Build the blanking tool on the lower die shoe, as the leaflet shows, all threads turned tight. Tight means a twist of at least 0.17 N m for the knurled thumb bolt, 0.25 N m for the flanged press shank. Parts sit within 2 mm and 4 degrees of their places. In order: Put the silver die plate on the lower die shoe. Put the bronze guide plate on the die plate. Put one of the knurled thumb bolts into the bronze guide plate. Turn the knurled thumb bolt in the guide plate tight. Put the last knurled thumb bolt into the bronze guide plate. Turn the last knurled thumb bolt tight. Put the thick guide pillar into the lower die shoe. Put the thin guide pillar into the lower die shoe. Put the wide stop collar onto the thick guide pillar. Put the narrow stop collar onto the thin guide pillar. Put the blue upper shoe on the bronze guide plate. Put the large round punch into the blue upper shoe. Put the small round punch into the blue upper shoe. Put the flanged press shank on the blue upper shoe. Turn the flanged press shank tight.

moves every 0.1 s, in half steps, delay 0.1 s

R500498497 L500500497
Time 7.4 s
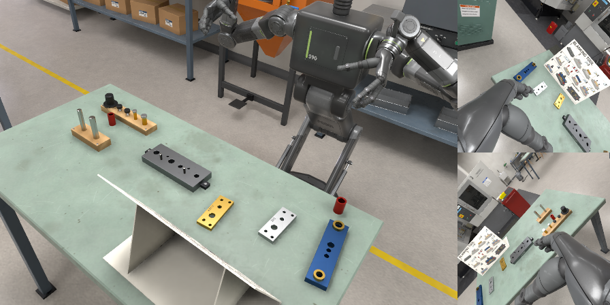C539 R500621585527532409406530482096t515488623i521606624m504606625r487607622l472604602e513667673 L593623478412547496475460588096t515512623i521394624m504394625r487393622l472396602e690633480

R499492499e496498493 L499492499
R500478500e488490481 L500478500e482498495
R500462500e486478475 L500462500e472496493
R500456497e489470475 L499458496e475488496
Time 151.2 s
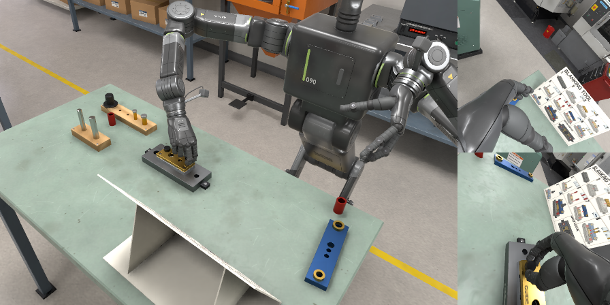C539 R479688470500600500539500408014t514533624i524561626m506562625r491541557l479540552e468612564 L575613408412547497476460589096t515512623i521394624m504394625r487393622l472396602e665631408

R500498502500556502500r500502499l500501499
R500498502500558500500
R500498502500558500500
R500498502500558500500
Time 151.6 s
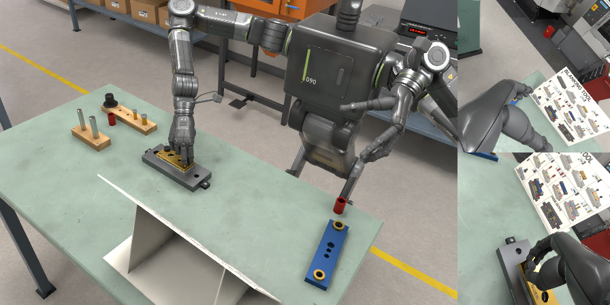C539 R479688470500600500499500400014t514533624i524561626m506562625r490542556l478542551e468609566 L575613408412547497476460589096t515512623i521394624m504394625r487393622l472396602e665631408

R498498502500568500500
R498498500500582500500
R498498500500594500500e492508435
R498498500500604500500
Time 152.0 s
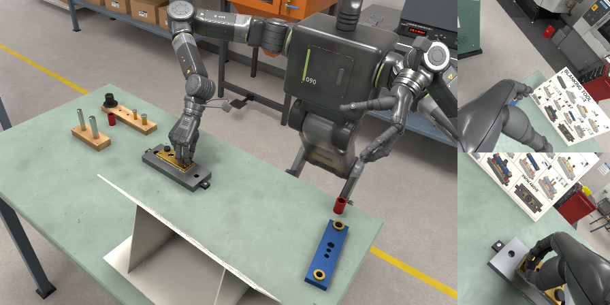C539 R479688470500600500447500415014t515533624i524561626m506561625r490543556l478542551e467613562 L575613408412547497476460589096t515512623i521394624m504394625r487393622l472396602e665631408

R498498500500610500500e499500395
R498498502502612500500
R498498502502612500500
R498498502502612500500e520518404
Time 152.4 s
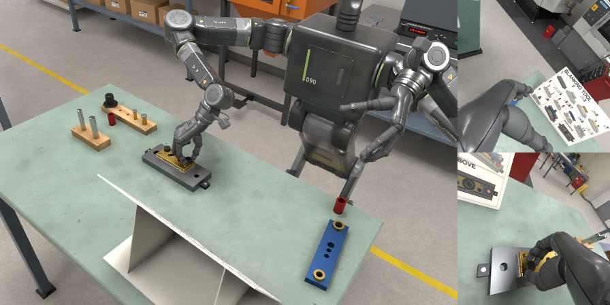C539 R479688470501600499403500477014t515532624i524560625m506560625r490543556l478542551e467614542 L575613408412547497476460589096t515512623i521394624m504394625r487393622l472396602e665631408

R498498502502596500500
R499498504502552500500
hold
hold
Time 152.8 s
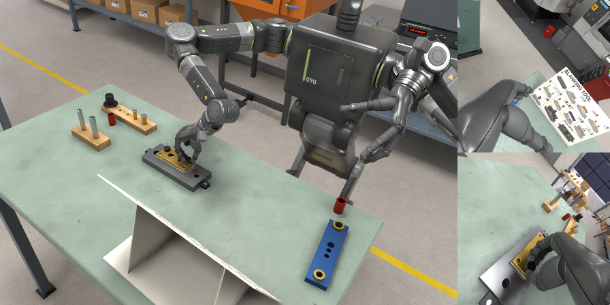C539 R479688470499600500408500539014t514532624i524560625m506560625r490543556l478542551e470618528 L575613407412547497476460588096t515512623i521394624m504394625r487393622l472396602e665631408

R497496503500494498500t503518494i498492497m500493497
R497494503500484498500t501507498i499496499m500497499
R497494503500464500500t500499500i500501500m500501500
R497496503500442500500i500501500e488480542
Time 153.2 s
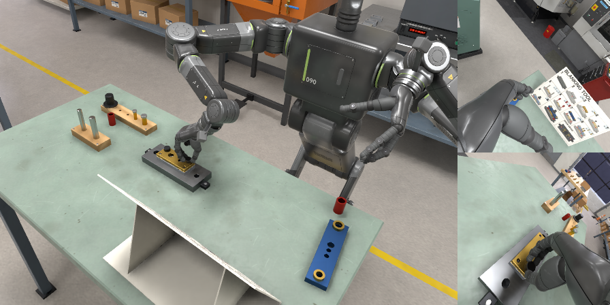C539 R479688470500600500406500535015t515531624i524560625m506560625r490543556l478542551e470617528 L575613408412547497476460588096t515512623i521394624m504394625r487393622l472396602e665631408

R500496502500418500500t499499500i500502500m500502500
R501498504500402498500i500503500m500503500
R501500504500394498500t499498499i500504500m500504500e485486601
R501500504498392500500
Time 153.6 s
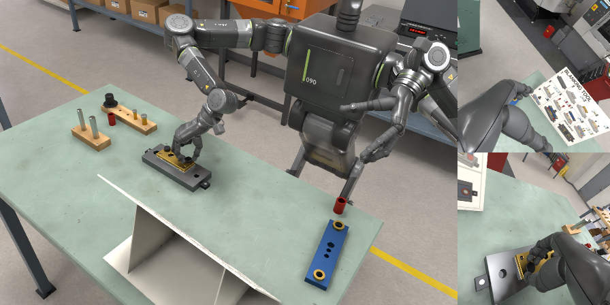C539 R479688470500600500402500481020t515528625i524562625m506563625r490543556l478542551e467614541 L575613408412547497476460588096t515512623i521394624m504394625r487393622l472396602e665631408

R501498504498392500500
R502498502500394500500i500501500r500499502l500499501e506494592
R502498502500406500500t501501500i500501500r500498506l501498505e508480563
R502498500498418498500m500501500r500499505l500498504 Le502498500
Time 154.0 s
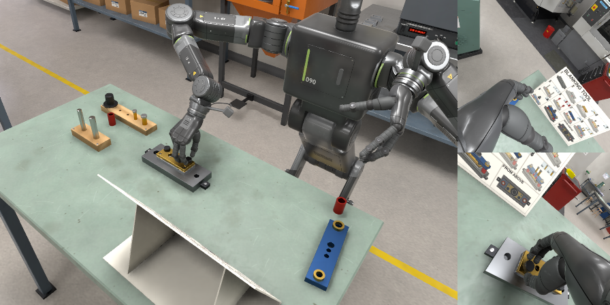C539 R478688470499600501443500418024t514526624i524565625m506566625r490543556l478542551e467613561 L575613408412547497476460589096t515512623i521394624m504394625r487393622l472396602e665631408

R502498500498428498500r500499503l501498504
R500496498498436498500r500500502l501498503
R500500500500442498500r500500502l501499503e500502500
R498496498498446500500r500500502e498520508
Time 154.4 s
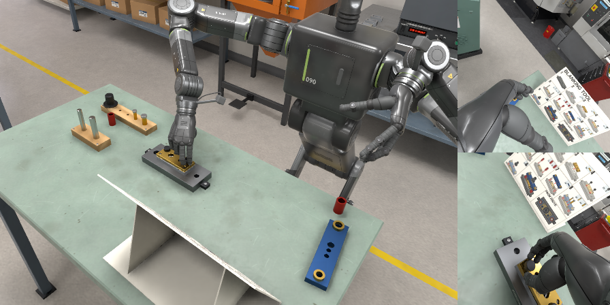C539 R479688471500600501493501400024t515527624i524566625m506566625r490541562l479539556e468607565 L575613408412547497476460589096t515512623i521394624m504394625r487393622l472396602e665631408

R500500502498446500500r500500502e497534505
R500498502500440500500r500500502l500500501
R500496500500434500500l500500501
R502498498498428500500r500500502
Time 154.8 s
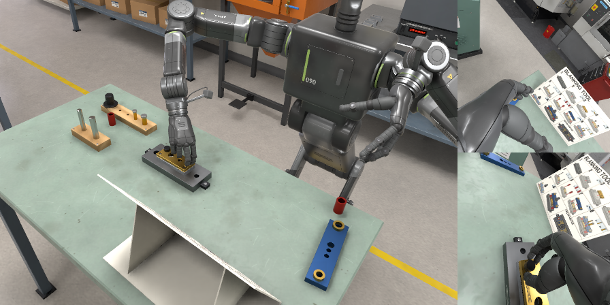C539 R479688470500600500528500404024t515527624i524566625m506567625r490541564l479539558e468613565 L575613408412547497476460589096t515512623i521394624m504394625r487393622l472396602e665631408

R502500498498414500500r500499501
R500498500500402500500
R500498500500396500500l500500501e499512412
R502498500500394500500
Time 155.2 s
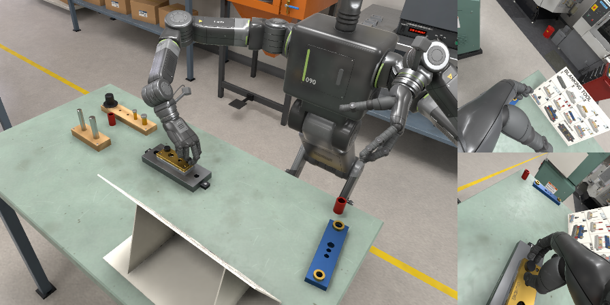C539 R478688470500600500582500442024t515527624i524566625m506567625r490540566l479539559e466619555 L575613408412547497476460589096t515512623i521394624m504394625r487393622l472396602e665631408

R502498500500392500500e512504402
R502500500502390502500
R500498500502392502500e523496409
R500500502502392502500
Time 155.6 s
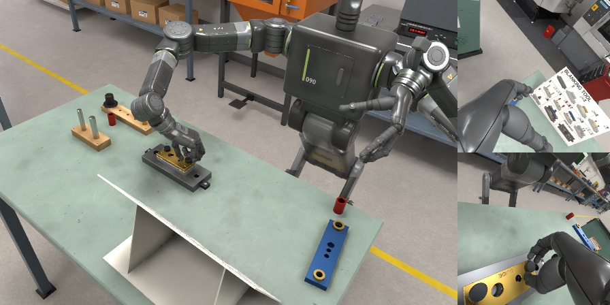C539 R479688470501600499599499516024t515527624i524566625m506567625r490540566l479539560e468620535 L575613408412547497476460588096t515512623i521394624m504394625r487393622l472396602e665631408

R500500502501394504500e524492430
R500500502501398504500
R498498502502430502500
hold
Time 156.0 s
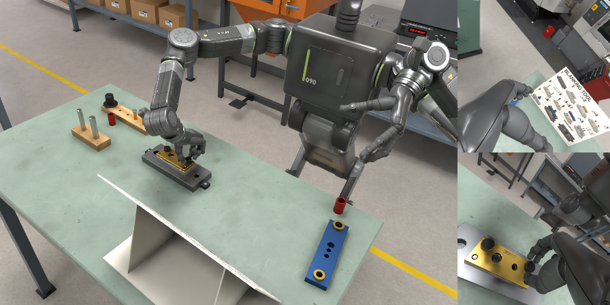C539 R479688470501600499559500580024t515527624i524566625m506567625r490540566l479539560e473619520 L575613408412547497476460588096t515512623i521394624m504394625r487393622l472396602e665631408

hold
R499500504500500502500
hold
R500498502
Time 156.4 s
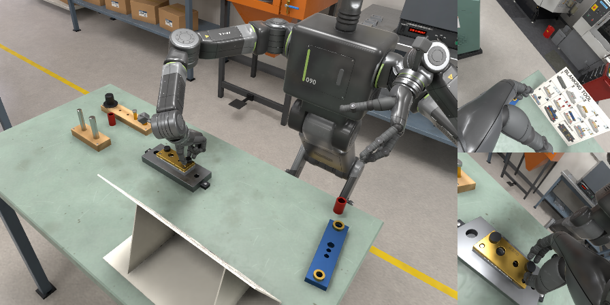C539 R479688470500600500549500587024t515527624i524566625m506567625r490540566l479539560e474619519 L575613408412547497476460589096t515512623i521394624m504394625r487393622l472396602e665631408

Rt500501500i500498500m500498500
Rt500504500i500495500m500495500
hold
R502498502500504500500i500495500m500495500
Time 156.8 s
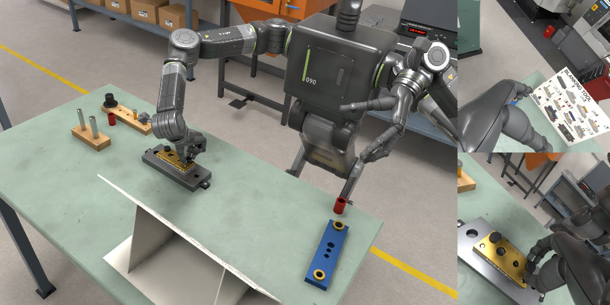C539 R479688470500600500549500587019t515529624i524563625m506563625r490540566l479539560e474619519 L575613408412547497476460588096t515512623i521394624m504394625r487393622l472396602e665631408

R502498502500508500500t500498500i500495500m501500500
R500498502500514500500t500501500i499499500m500499500e499496504
R500498502498524500500t501510497i499496498m500496498r500500499l500501498
R500498502498554500500t501515496i498494497m499493497r500500497l501500497
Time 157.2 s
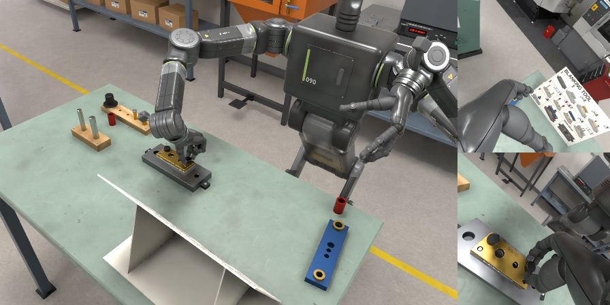C539 R479688470500600500556500583018t515529624i524561626m507563626r490540566l479539560e474619519 L575613408412547497476460589096t515512623i521394624m504394625r487393622l472396602e665631408

R500500502500588500500t501511497i499494498m499494497l501501497e482510545
R500498502500608500500t501512497i499494498m499493497r500500497l501501497
R502498502500610500500i499493498r500500497e476502581
R502498502498610500500t501514496i498492497m500492497r500500497l500500498
